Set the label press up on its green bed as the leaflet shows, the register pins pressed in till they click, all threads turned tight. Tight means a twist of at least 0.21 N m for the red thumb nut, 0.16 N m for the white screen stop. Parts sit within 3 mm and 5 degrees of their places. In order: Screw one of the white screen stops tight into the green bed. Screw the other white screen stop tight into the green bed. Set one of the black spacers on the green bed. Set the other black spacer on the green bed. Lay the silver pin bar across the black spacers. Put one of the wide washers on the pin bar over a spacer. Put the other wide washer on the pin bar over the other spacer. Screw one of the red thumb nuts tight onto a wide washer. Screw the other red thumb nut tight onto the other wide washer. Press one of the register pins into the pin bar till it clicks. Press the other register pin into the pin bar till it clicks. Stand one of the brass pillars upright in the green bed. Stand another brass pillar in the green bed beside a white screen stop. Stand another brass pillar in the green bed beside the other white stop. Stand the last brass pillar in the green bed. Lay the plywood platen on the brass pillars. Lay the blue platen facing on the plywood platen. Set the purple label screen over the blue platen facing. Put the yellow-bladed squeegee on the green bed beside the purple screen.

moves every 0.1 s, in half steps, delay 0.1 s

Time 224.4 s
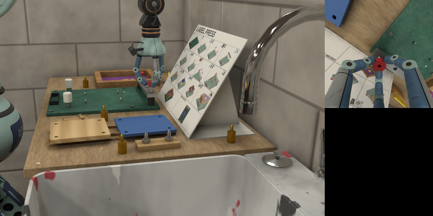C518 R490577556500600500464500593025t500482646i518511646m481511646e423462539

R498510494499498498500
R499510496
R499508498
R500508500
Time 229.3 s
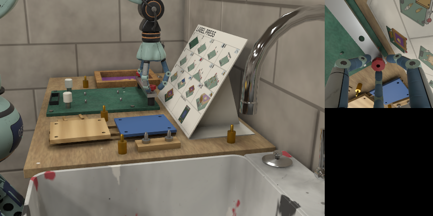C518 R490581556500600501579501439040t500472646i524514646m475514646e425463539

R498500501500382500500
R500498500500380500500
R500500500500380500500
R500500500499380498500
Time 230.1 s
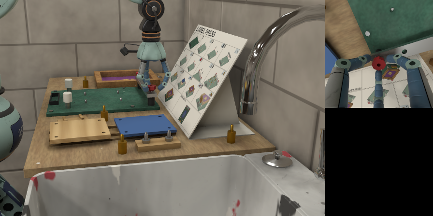C518 R490581556500600501542499591040t500472646i524514646m475514646e424463539

R500498500500382500500
R498500501500380500500
R500500500499382498500
R500500500499382498500
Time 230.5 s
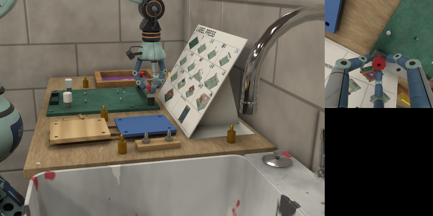C518 R490581556500600501465499594040t500472646i524514646m475514646e424463539

R500500500500382500500
R500500500498380501500
R500500500500388500500
R498498501500430500500
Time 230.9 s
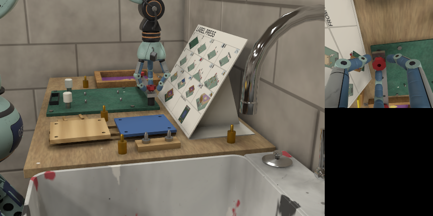C518 R490581556500600500402500521040t500472646i524514646m475514646e424463539

hold
R500500500
R500502500500500500500
hold
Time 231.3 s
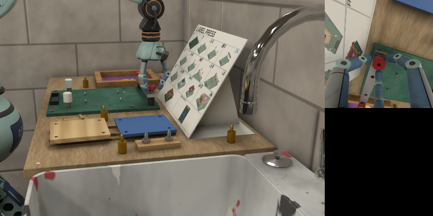C518 R490580556500600500400500501040t500472646i524514646m475514646e424463539

Rt500505500i497497500m503499500
hold
Ri497497500
Rt500505500i496498500m503498500
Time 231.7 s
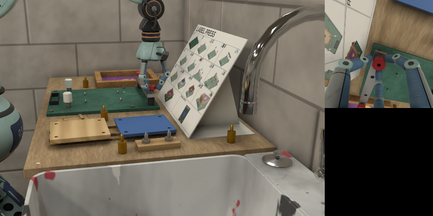C518 R490581556500600500400500501032t500477646i521512646m478513646e424463539

Rt500505500i496498500
Rt500499500i496498500m503498500
Rt500499500i500501500m503498501
R500500500i501500500m503498501
Rm501500501
Rt500505498i493496497m505498497
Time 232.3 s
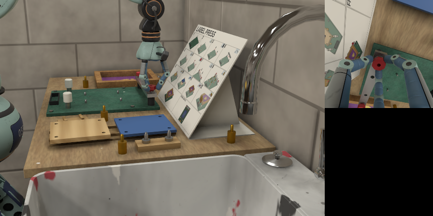C518 R490580556500600500400500501029t500477647i520511647m481511647e424463539

Rt500509496i489494495m509495495
Rt500507497i491495496m507496496
R500498500500508500500t500507497i490495496m508496496
R500498500500550500500t500507497i489494495m510495495
R499500498500594500500t500508497i488493495m510494495
R499498498500616500500t500509497m511494495
